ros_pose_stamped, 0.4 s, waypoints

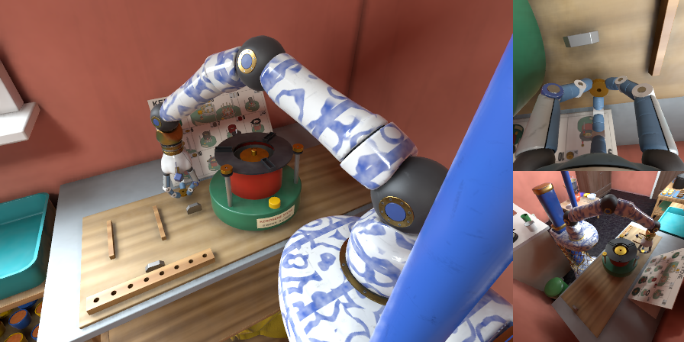R 593 252 825, 0 0 -100, 64 77 0, 22, tips 0 -19 146, 17 10 146, -16 9 146. Base. Camera -107 336 1366, 73 -36 -58, -46 -89 -3
pose: {position: {x: 0.5931, y: 0.2515, z: 0.8250}, orientation: {x: 0.339, y: 0.941, z: 0.001, w: 0.002}}
gripper: {position: 0.0223}
thumb: {thumb_x: 0.0000, thumb_y: -0.0188, thumb_z: 0.1458}
index: {index_x: 0.0172, index_y: 0.0098, index_z: 0.1459}
middle: {middle_x: -0.0165, middle_y: 0.0092, middle_z: 0.1457}
base: {forward: 0.0000, left: 0.0000, turn_left: 0.000}

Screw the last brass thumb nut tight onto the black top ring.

pose: {position: {x: 0.5950, y: 0.2234, z: 0.9177}, orientation: {x: 0.036, y: 0.999, z: 0.000, w: -0.001}}
gripper: {position: 0.0076}
thumb: {thumb_x: 0.0000, thumb_y: -0.0094, thumb_z: 0.1418}
index: {index_x: 0.0040, index_y: 0.0027, index_z: 0.1398}
middle: {middle_x: -0.0036, middle_y: 0.0028, middle_z: 0.1399}
base: {forward: 0.0000, left: 0.0001, turn_left: 0.000}
